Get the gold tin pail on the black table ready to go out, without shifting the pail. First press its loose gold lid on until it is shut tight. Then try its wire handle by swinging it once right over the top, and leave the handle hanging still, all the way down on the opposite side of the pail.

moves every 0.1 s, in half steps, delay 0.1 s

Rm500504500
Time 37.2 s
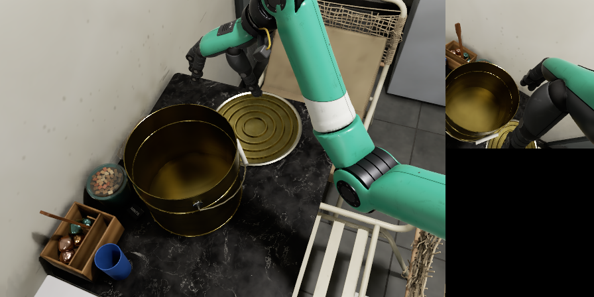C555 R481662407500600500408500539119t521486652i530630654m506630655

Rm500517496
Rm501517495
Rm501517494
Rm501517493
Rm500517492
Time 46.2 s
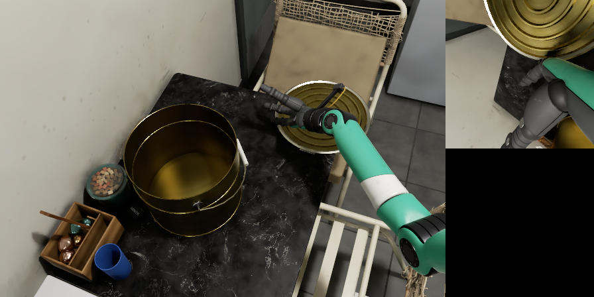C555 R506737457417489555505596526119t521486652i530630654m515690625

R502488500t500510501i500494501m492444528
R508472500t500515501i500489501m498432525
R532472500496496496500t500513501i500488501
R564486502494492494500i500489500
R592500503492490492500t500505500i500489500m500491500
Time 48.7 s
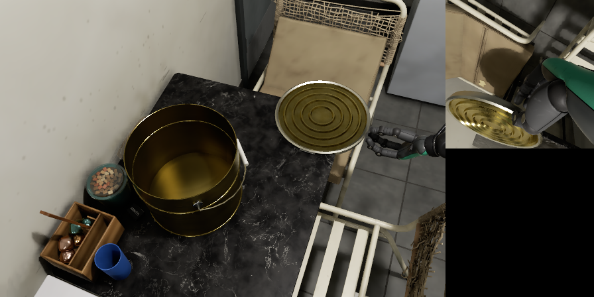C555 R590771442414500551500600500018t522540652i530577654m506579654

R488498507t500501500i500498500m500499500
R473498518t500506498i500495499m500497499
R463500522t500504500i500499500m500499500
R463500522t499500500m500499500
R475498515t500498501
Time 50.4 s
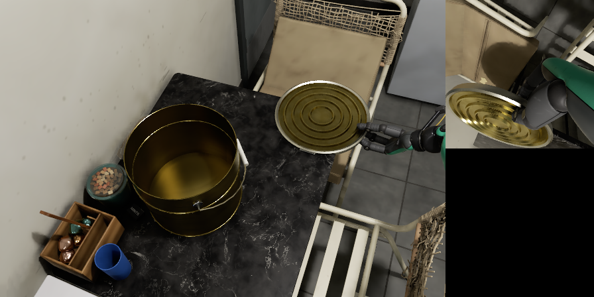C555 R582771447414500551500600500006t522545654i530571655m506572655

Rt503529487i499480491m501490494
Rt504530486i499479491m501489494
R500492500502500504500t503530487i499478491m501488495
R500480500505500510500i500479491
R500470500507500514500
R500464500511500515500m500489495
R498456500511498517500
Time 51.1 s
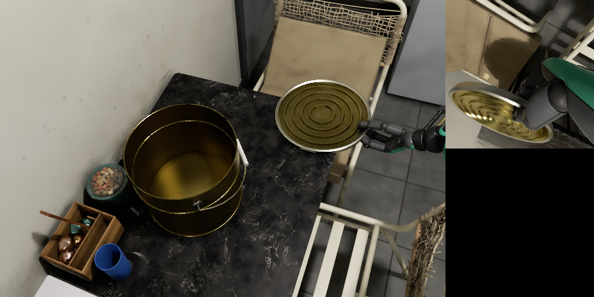C555 R581767448414494551495600503003t522546653i531569654m506570654

R494452502509498518500
R486446505509494516500
R476442505507490512500i498482492m501491496
R467434510504486506500
R459428510502482504500t504533485
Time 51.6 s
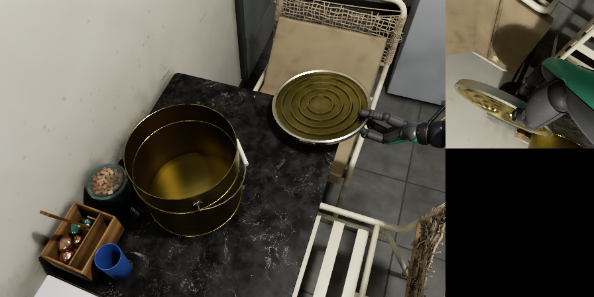C555 R578753448414479546482598510004t522545653i531568654m505569654

R453424511502482504500
R452422509502482502500
R450420507500484502500
R450420505500484504500
R448422501502484504500
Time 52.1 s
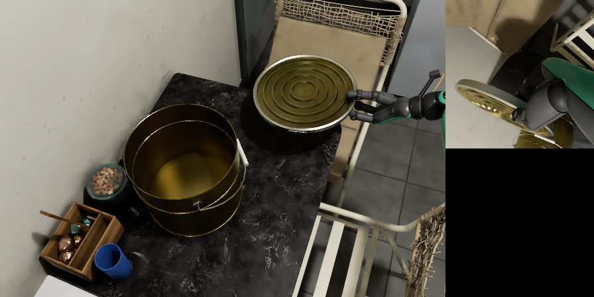C555 R565732451408479532480598507004t522545653i531568654m505569653

R448422499502486502500
R444424495500486502500
R441428489500486504500
R437436482502484504500
R434444476502484504500
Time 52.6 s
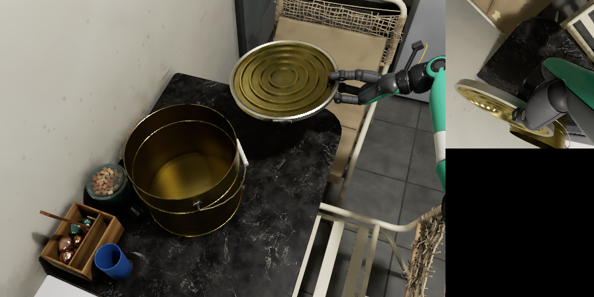C555 R550711449404479520479598504004t522545653i531568654m505569653

R430454470500482504500
R426466462500480504500
R425476456500482502500
R425486452500482502500
R425494450502482502500
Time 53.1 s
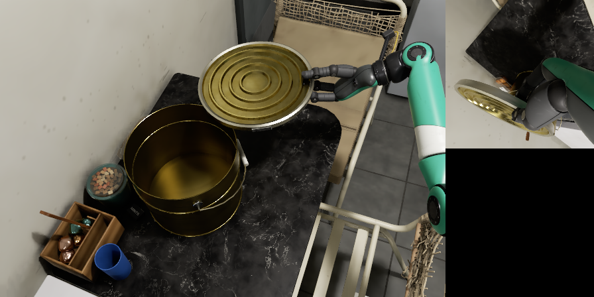C555 R529699439402479504479598500004t522545653i531568654m505569653

R425500448500484502500
R425504448500484504500
R427506448500484504500
R431508448500486502500
R435510450500488502500
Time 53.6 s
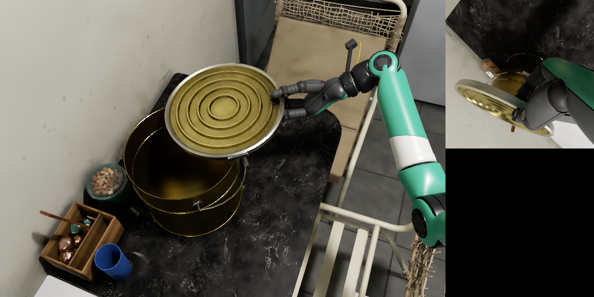C555 R508700424403478488478598497004t522545653i531568654m505569653

R445512455500490502500
R454512463500492502500
R464510470500494502500
R473508478500496502500
R483504485
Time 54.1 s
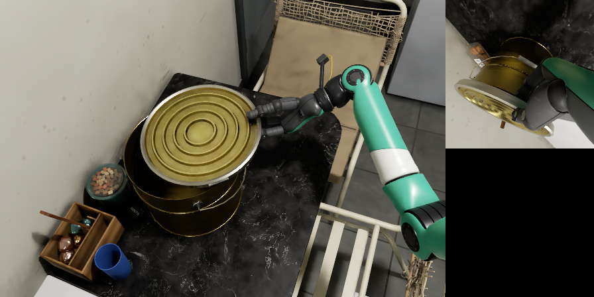C555 R493703412405478480479598496004t522545653i531568654m505569653

R492502492498498502500
hold
Rt503534485i498482493m501492497
hold
R500506502500500504500
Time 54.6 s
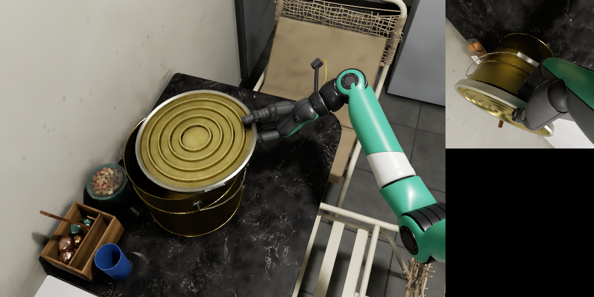C555 R491704410405478479479598495004t522545653i530568654m506569653

R498516502500500506500
R496522502
R498522502498500504500
R500518500
R500516500
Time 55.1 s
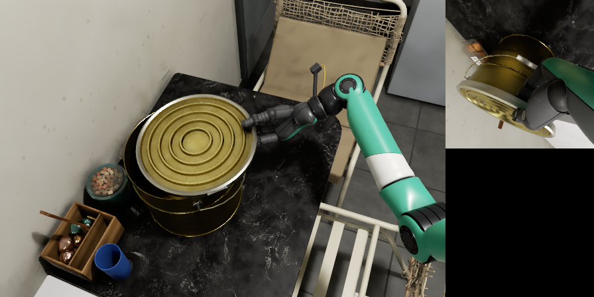C555 R491708411405476478476597495004t521545653i528569654m506569654

R500512500
hold
hold
R500500500500500500500t503525491i501487495m500495498
R502500500t501507498i500496499m500498500
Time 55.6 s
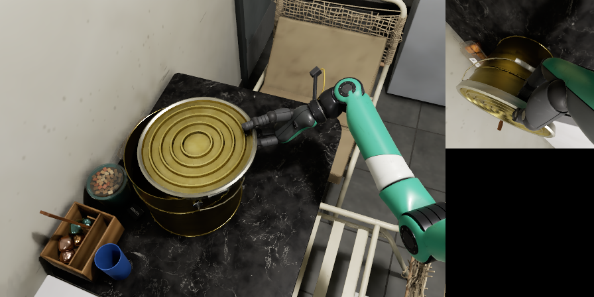C555 R491711411405475478476597495004t521545653i528569654m506569654

R504498500t500499500i500501500m500501500
R504498502t500499500i499502500m500502500
R506500502t500499500i500502500m500502500
R512502503t500499500i500502500m500502500
R530502506t500494500i500506500m500506500
